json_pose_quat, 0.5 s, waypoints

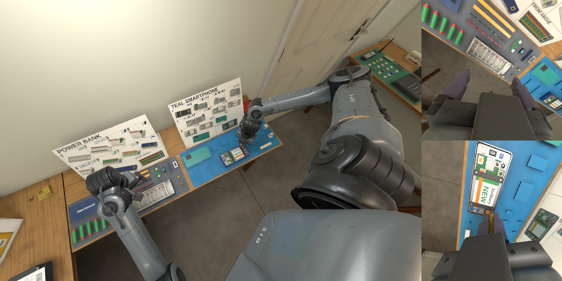R 270 -431 88, 0 0 -100, 100 2 0, 13. L 495 87 221, 0 0 -100, 0 -100 0, 94. Base. Head -52 66. Camera 197 -47 901, 25 -32 -91, -79 -62 0
{"right": {"position": [0.270, -0.431, 0.088], "rotation": [0.000, -0.702, -0.712, -0.002], "gripper": 0.013}, "left": {"position": [0.495, 0.087, 0.221], "rotation": [0.000, 1.000, 0.000, 0.000], "gripper": 0.094}, "base": [0.000, 0.000, 0.000], "head": [-0.906, 1.152]}

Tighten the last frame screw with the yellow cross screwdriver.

{"right": {"position": [0.268, -0.430, 0.087], "rotation": [-0.001, -0.973, -0.233, -0.001], "gripper": 0.008}}
